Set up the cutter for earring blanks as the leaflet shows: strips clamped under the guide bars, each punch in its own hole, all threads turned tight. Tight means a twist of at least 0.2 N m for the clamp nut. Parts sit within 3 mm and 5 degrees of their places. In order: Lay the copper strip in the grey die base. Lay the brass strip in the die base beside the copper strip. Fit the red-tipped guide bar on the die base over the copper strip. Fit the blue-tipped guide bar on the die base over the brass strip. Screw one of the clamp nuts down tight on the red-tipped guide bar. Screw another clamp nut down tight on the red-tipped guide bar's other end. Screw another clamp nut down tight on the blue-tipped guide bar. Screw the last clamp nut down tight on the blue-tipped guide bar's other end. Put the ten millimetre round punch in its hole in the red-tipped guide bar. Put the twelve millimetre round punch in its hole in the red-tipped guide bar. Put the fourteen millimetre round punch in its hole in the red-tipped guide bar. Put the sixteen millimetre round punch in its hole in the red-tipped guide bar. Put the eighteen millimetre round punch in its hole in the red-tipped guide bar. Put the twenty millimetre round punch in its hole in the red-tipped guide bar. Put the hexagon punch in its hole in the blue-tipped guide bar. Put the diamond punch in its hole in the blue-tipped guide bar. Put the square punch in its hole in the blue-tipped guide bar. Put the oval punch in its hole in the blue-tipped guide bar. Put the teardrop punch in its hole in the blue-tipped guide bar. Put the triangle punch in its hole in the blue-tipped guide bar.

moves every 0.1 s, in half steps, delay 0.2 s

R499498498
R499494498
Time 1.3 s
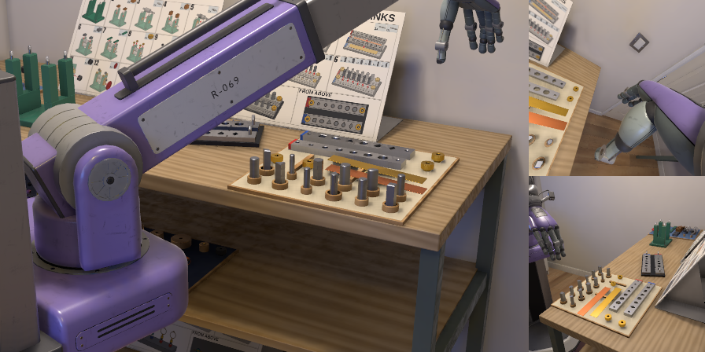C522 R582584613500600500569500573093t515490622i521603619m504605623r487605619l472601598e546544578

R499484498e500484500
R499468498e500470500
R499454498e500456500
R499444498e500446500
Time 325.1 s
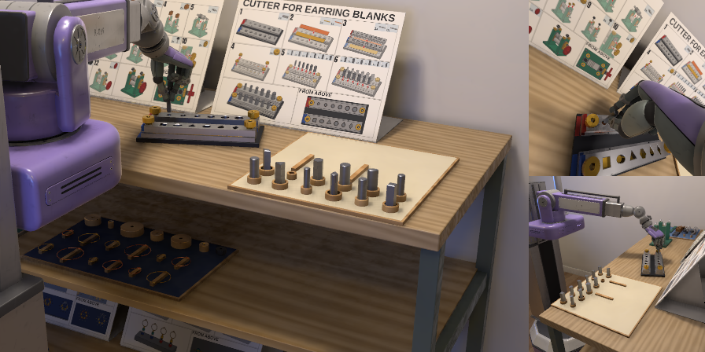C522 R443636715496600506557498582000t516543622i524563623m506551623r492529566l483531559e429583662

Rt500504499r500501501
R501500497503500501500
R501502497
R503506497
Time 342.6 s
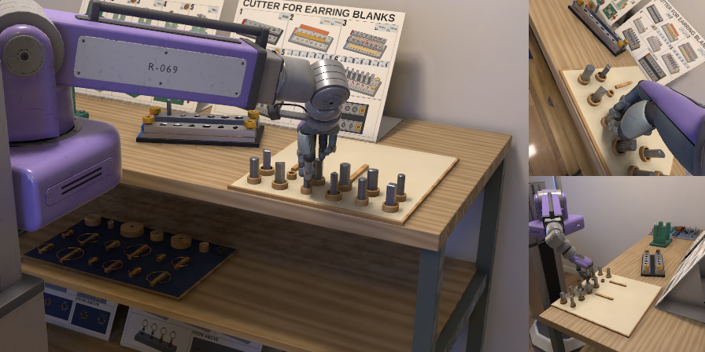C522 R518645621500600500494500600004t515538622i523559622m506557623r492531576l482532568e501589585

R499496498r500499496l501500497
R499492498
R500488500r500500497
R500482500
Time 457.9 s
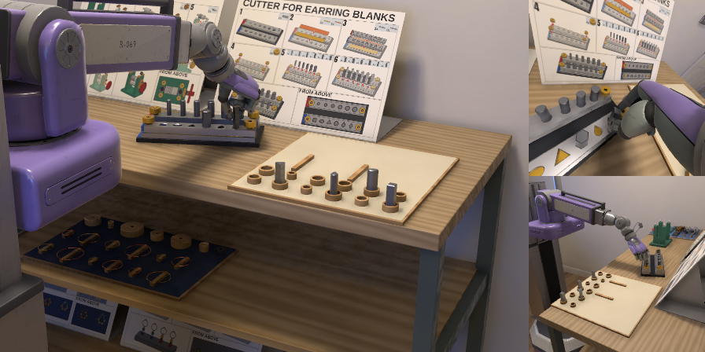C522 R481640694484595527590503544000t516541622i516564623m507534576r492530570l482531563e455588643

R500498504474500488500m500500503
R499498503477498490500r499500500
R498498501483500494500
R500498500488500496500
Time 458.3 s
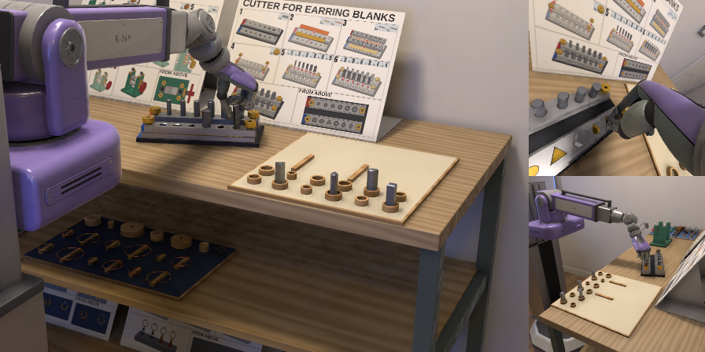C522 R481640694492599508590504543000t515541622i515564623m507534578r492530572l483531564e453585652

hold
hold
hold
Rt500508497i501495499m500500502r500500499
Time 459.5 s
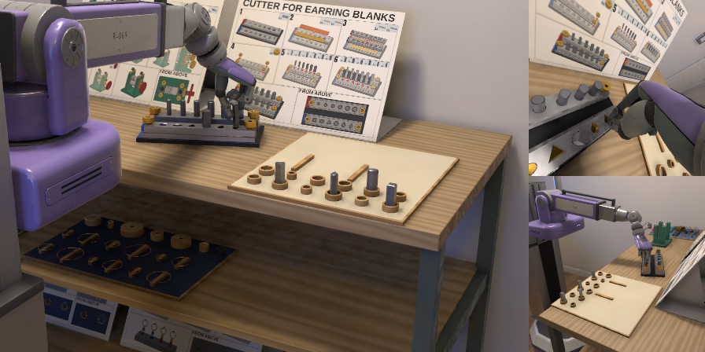C522 R481639694495600499590505543000t515541622i516564622m507533575r492529567l483531560e451584656

R500496496509500507500m500500498r500500497l501500500
R501498497506500504500
hold
hold
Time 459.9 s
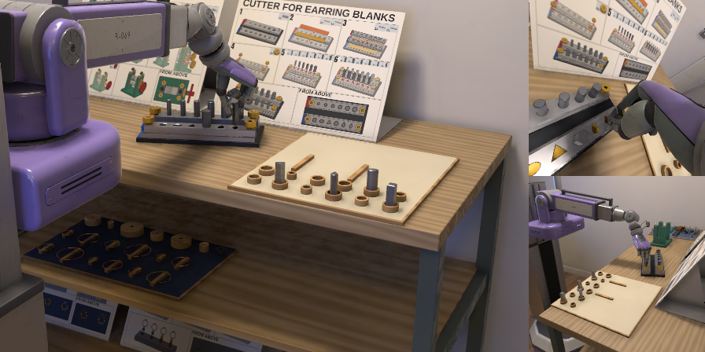C522 R481638694490599506590506543000t515541622i516564622m506533574r492529566l483531559e453583653

R499498498506500500500
R499500498510500498500
R501502497512500498500
R501504497510500498500
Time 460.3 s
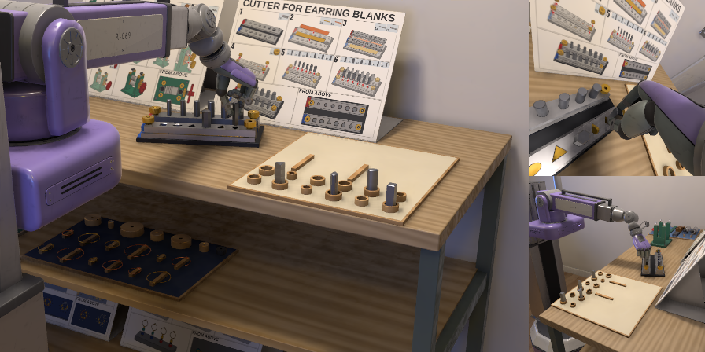C522 R481638694490599509590505544000t515541622i516564622m506533573r492529566l483530559e453583652

R501504497
R499504498t502509497
R501504497500494500500
R501502497500492500500
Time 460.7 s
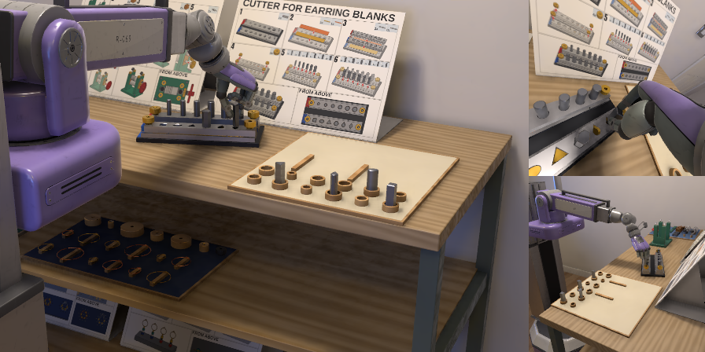C522 R481639694491598515590502544000t515541622i516564622m506533573r492529566l483530559e453585649

R501500497502504499500
R499500498502516499500
R499500498500506500500
R500502500500490500500
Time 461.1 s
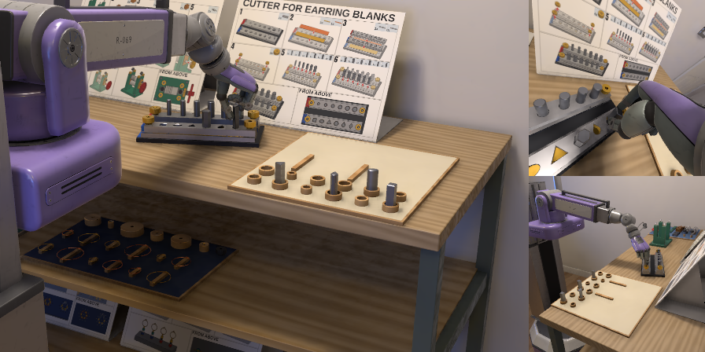C522 R481640694491598515590502543000t516542622i516564622m507533573r492529566l483530559e453586648

R501502497500490500500
R501502497500500500500
hold
hold
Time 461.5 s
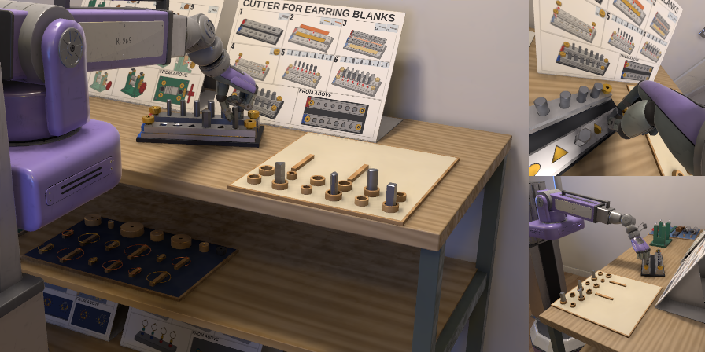C522 R481640694491598515589502545000t516542622i516564622m507533573r492529566l483530559e453587648

hold
R499500498
R499504498
R502506499
R502506499
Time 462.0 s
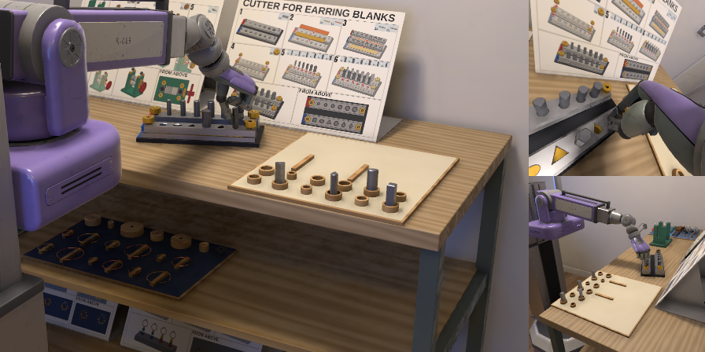C522 R481641694491598515590502544000t516542622i516564622m507533573r492529566l483530559e453587648

R501504497
R499502498
hold
hold
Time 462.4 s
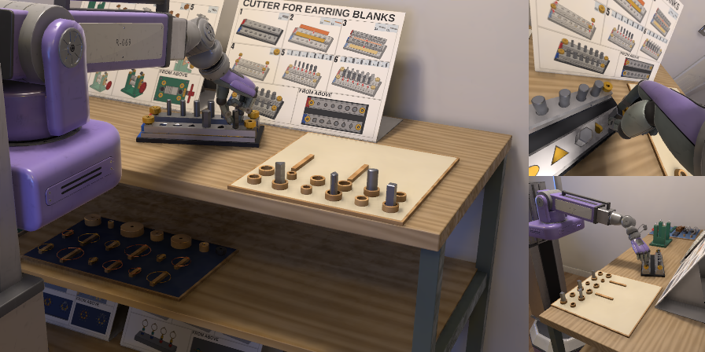C522 R481642694491598515590502544000t516542622i516564622m507533573r492529566l483530559e453588649

hold
R501500497t500504498i500497499r500500499
Rt501500500i501500500r500500501l501500500
Rt500499500i500501500r499500500l499500500
Ri500501500r500500499l499500500
Rt500499500r500500499l501500500
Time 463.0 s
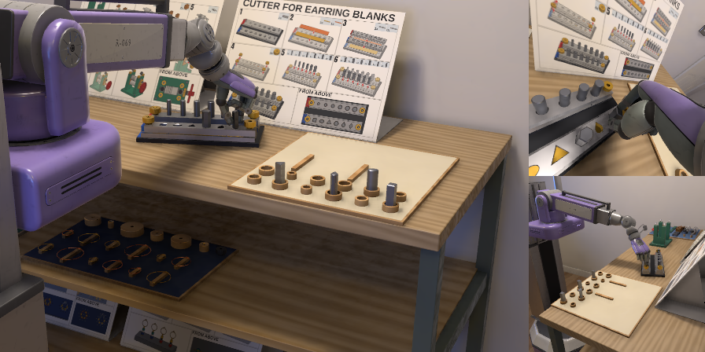C522 R481643694491598515590502544000t516541622i516564623m507533573r492529566l483530559e453589649

Ri500501500l501500500
Rt500495500i499505501m500500501r500500501l501500501
Rt499491500m500501507r500500504l500501504
Ri499503500m500502506r500499506l500500505
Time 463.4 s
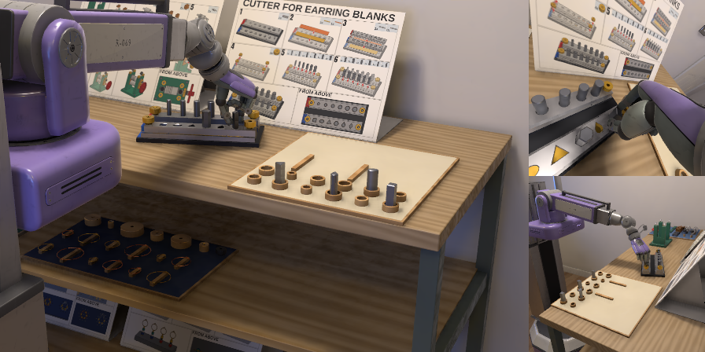C522 R481643694491598515590502544000t516539622i516565623m507533573r492529566l483530558e453589649

Ri500499500m500502509r499502508l500500506
Ri500499500m500502507r499502506l500501507
Rt500499500r499503505l500502507
Ri500499500m500501504r500501503
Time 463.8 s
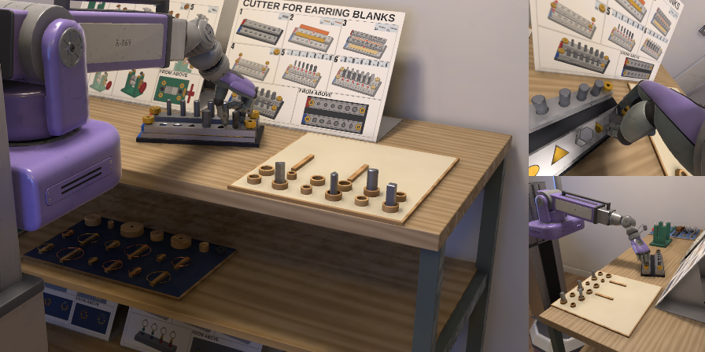C522 R481643694491598515590502544006t515531622i515569623m507535580r492529572l482530563e453589649

Ri500498500
Ri500498500
Ri500498500
hold
Rt500498500i500501500
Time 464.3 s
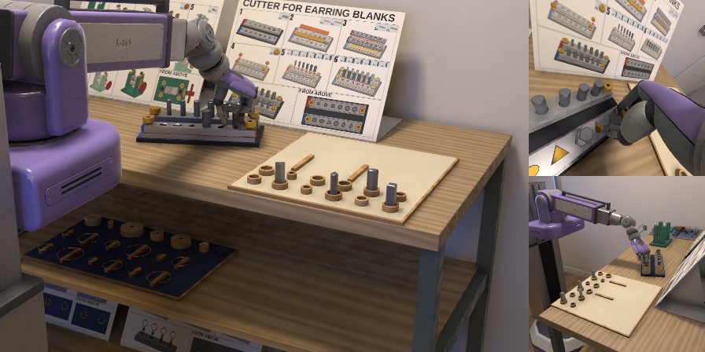C522 R481643694491598515590502544005t515530622i515566623m507536587r492531578l482532570e453589648

R501494497t500496500i500503500
R501488497t500497500
R499482498
R500476500
R500470500
R501470497
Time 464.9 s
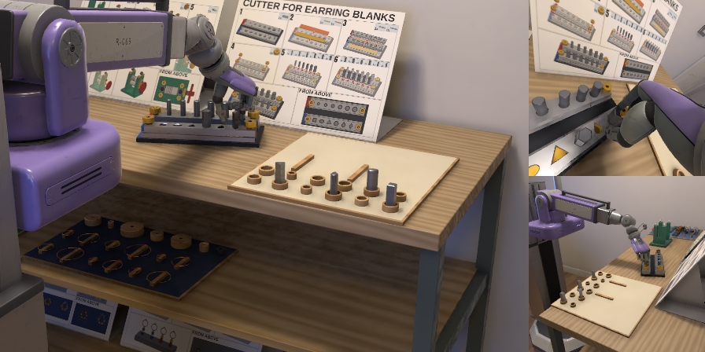C522 R481641694491598515590502544010t515527622i515568623m507536587r492531578l482532570e453587648

R506472493
R517474487500498500500
R537482469498494501500
R561492447497488499500
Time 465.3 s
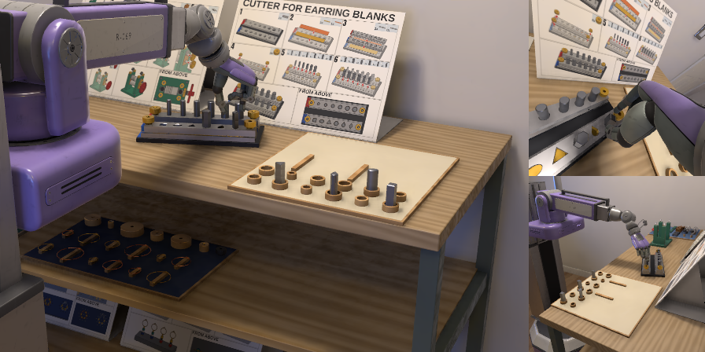C522 R481635694491598515590502544010t515527622i515569623m507536587r492531578l482532570e453583648

R589498424497482497500
R608500408496478495500
R617500396494476496500
R617502390494474496500
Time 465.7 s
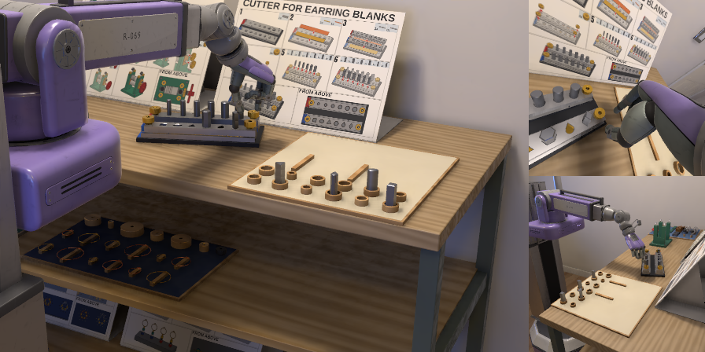C522 R493633685490599512586502551010t515527622i515569623m507536587r492531578l482532570e463581639

R613502385495474493500
R607504381495476493500
R603504376495476493500
R598504373495474493500
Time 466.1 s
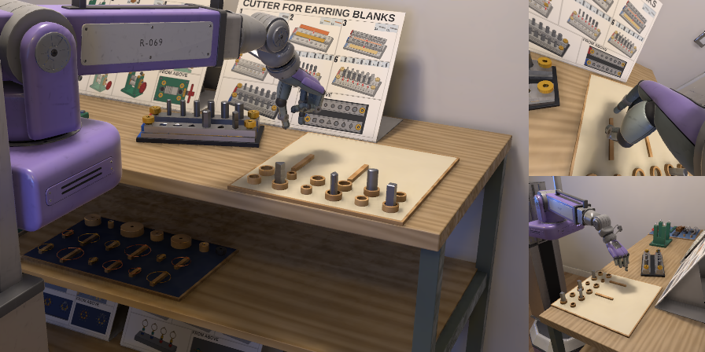C522 R516634663491599508576502565010t515527622i515569623m507536587r492531578l482532570e484581621

R590504370495474493500
R586504365493474494500
R579504365495476493500
R576504367495476493500
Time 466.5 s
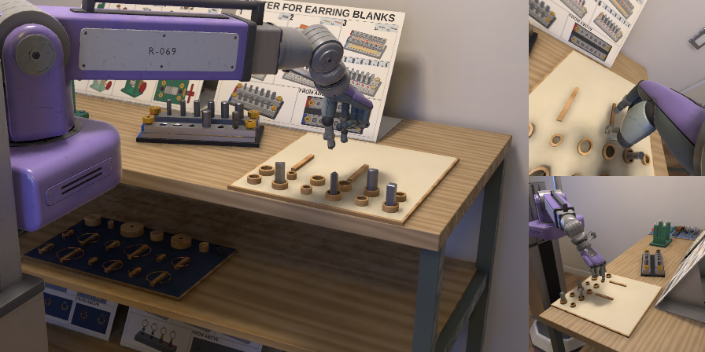C522 R536635637494600504563500578010t515527622i515569623m507536587r492531578l482532570e502582599

R562504387495480493500
R549504409496484495500
R530502444497490497500
R515500471497494499500
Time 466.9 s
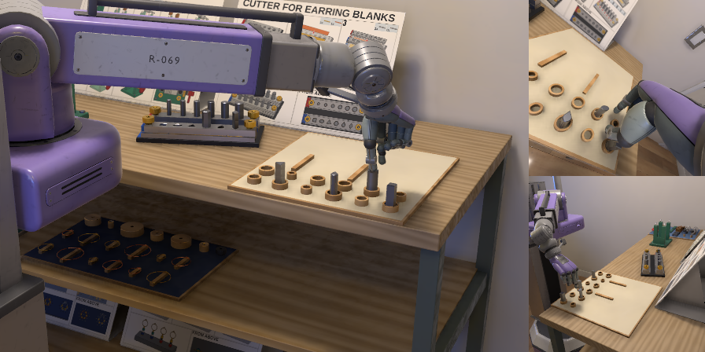C522 R551636611498600502550499587010t515527622i515569623m507536587r492531578l482532570e517583578

R505500490
hold
hold
hold
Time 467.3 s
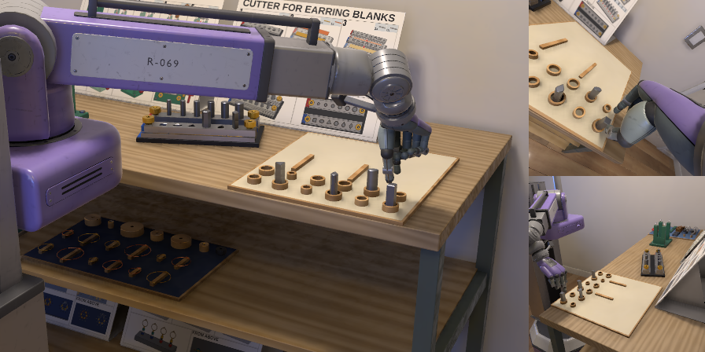C522 R555636603500600500545500589010t515527622i515569623m507536587r492531578l482532570e522583572

hold
hold
R499498503
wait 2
R498500501
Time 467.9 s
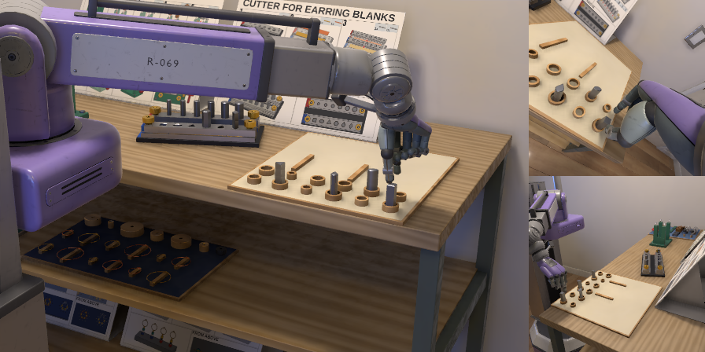C522 R555636603500600500545500589010t515527622i515569623m507536587r492531578l482532570e522583572

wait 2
R497506499
R496512500
R497522499
R497528499
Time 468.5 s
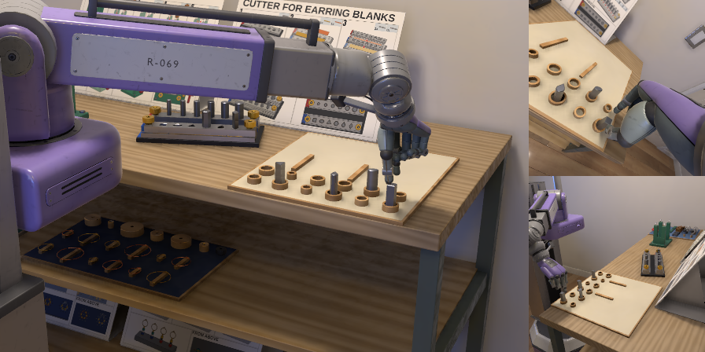C522 R555637603500600500545500589010t515527622i515569623m507536587r492531578l482532570e522583572

R499528498
R497526499
R498518501
R500510500
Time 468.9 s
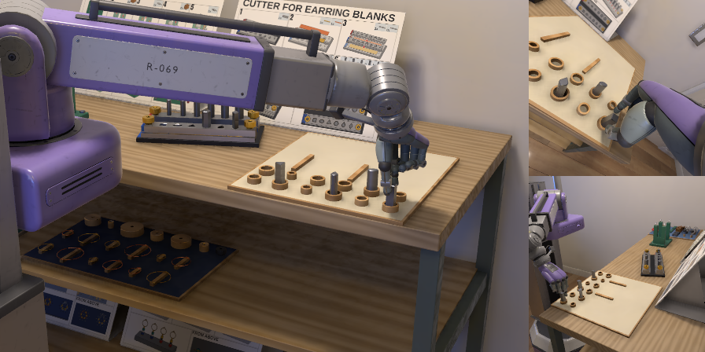C522 R555643603500600500545500589010t515527622i515569623m507536587r492531578l482532570e521588572

hold
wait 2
Rt500505500i500495500
Rt500506500i500494499
Rt500506500i500494499
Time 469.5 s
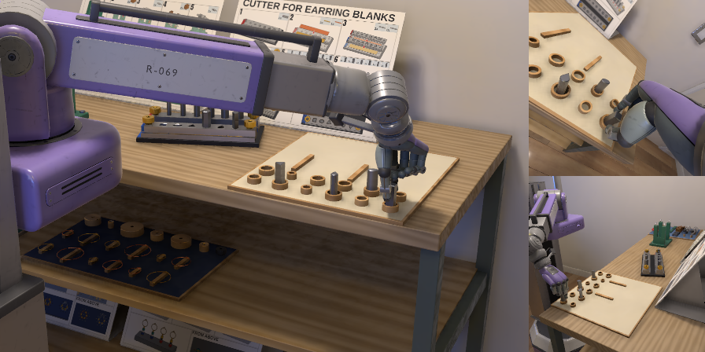C522 R555645603500600500545500589010t515527622i515569623m507536587r492531578l482532570e522590572

Rt500505500i500497500
Rt500505500i500501500
Rt500504500i500501500
Rt500505500i500497500
